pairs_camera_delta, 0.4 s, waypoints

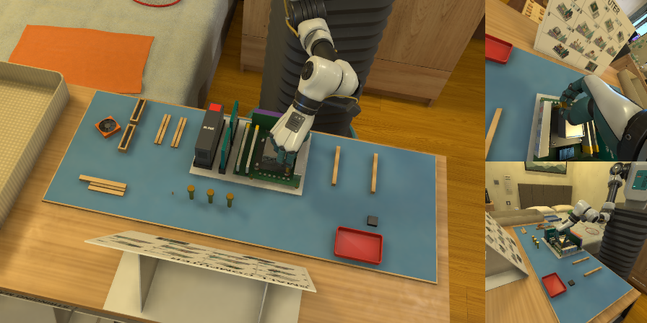R 116 -6 1231, -5 55 83, -57 67 -48, 10, tips 14 34 124, 24 59 125, 6 59 125, -10 42 56, -22 42 51. Base. Camera 1113, 5 -55 -83

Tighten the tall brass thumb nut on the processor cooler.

rotation rx=+1.5 ry=-16.3 rz=-24.6 grip=+7 thumb thumb_x=+0 thumb_y=-4 thumb_z=+0 index index_x=+0 index_y=+5 index_z=+1 middle middle_x=+0 middle_y=+4 middle_z=+0 ring ring_x=+0 ring_y=+0 ring_z=+0 little little_x=+0 little_y=+0 little_z=+0 | base forward=+0 left=+0 turn_left=+0.0
